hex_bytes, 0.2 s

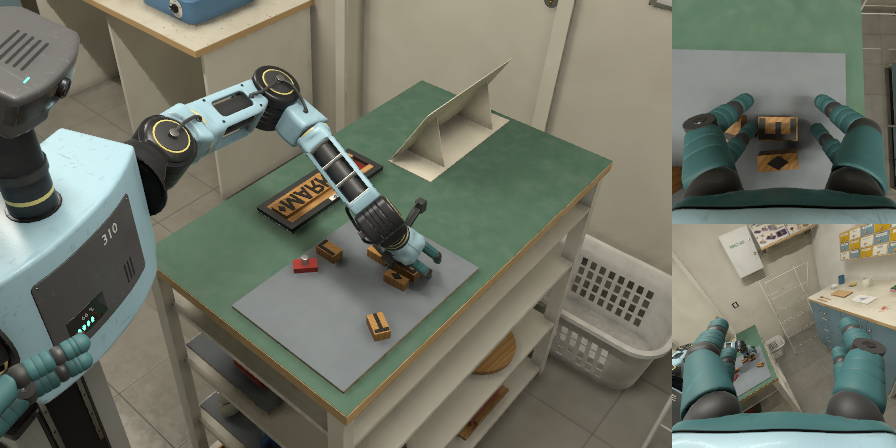R -192 481 304, 89 10 45, 39 34 -85, 112, tips 19 -66 131, 19 66 131, -19 66 131, -19 -66 131. L 158 983 1017, 38 82 42, 74 0 -67, 63, tips 18 39 131, 19 -39 131, -19 -39 131, -19 40 131. Base. Camera 1032, 0 66 75, 100 0 0

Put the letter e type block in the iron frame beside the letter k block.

8008008008008008000008008008008008008008008008008008008008057FE80C80080080070E800800800800800800800800800800800800800800800
